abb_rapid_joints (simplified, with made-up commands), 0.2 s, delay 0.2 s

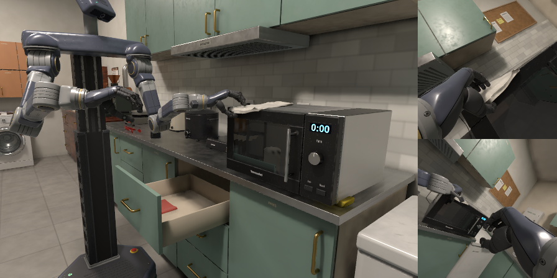R joints 23 47 -32 66 99 -62 -69, 629 -42 1190, 30 68 -67, 28 61 74, 23, tips 15 28 124, 21 66 125, 4 66 125, -13 66 122, -28 68 109. L joints 11 31 -18 79 -75 -67 71, 623 399 1184, 41 71 -57, -29 -49 -82, 43, tips 15 -18 124, 21 -76 125, 4 -76 125, -13 -76 122, -27 -79 110. Torso joints 744. Camera 1411 -347 1271, -78 59 -19, 60 80 0
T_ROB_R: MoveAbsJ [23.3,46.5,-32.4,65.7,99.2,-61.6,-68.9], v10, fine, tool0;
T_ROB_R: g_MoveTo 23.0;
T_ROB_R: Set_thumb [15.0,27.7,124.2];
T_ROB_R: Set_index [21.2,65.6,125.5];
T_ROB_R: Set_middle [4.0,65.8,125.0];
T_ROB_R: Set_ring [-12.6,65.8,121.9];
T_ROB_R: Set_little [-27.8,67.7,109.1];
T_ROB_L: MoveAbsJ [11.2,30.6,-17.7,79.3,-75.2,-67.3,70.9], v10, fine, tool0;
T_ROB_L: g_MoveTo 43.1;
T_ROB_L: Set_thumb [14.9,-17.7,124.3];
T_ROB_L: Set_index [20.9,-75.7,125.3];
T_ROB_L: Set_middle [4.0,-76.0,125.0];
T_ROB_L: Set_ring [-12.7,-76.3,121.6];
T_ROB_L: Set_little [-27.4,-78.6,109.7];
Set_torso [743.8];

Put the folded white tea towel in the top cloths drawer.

T_ROB_R: MoveAbsJ [23.4,46.4,-32.5,65.9,99.1,-61.6,-68.8], v10, fine, tool0;
T_ROB_R: Set_thumb [14.9,27.8,124.2];
T_ROB_R: Set_index [21.2,66.3,124.6];
T_ROB_R: Set_middle [3.8,65.8,124.9];
T_ROB_R: Set_ring [-12.6,65.0,121.8];
T_ROB_R: Set_little [-28.1,67.4,109.7];
T_ROB_L: MoveAbsJ [10.2,30.7,-17.8,80.9,-74.9,-68.8,69.3], v40, fine, tool0;
T_ROB_L: g_MoveTo 27.0;
T_ROB_L: Set_thumb [15.0,-24.3,124.4];
T_ROB_L: Set_index [20.9,-66.7,125.3];
T_ROB_L: Set_middle [4.0,-67.7,125.6];
T_ROB_L: Set_ring [-12.8,-65.9,121.7];
T_ROB_L: Set_little [-27.4,-69.8,109.4];
